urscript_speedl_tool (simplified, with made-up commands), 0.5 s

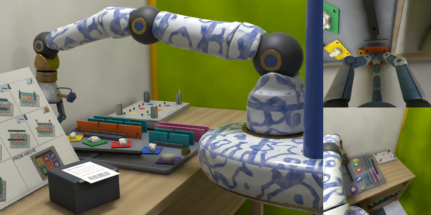R -351 421 1502, -9 100 0, -85 -8 -52, 14, tips 0 -14 145, 10 3 146, -19 10 146. Base. Camera 1286, -1 24 97, 100 4 0

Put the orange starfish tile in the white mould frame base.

speedl(in_tool([-0.010, -0.161, -0.094, 0.07, -0.09, 1.16]), a=5)
rq_move(254)
set_thumb([0.000, 0.000, 0.000])
set_index([0.000, 0.002, 0.000])
set_middle([0.000, 0.000, 0.000])
set_base([0.000, 0.000, 0.000])
